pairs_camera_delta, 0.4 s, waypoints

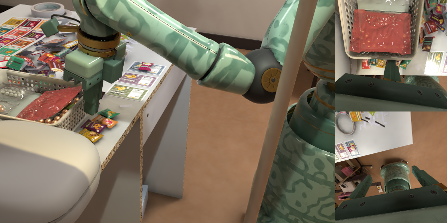R 104 -356 1020, -4 85 52, 28 -49 82, 110. L -138 -9 733, -19 79 58, 46 -45 77, 0. Camera 429, 4 -85 -52

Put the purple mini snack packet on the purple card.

R: position x=+0 y=+0 z=+0 | L: position x=-8 y=+19 z=+17 rotation rx=-0.3 ry=-2.2 rz=-0.7 grip=+1
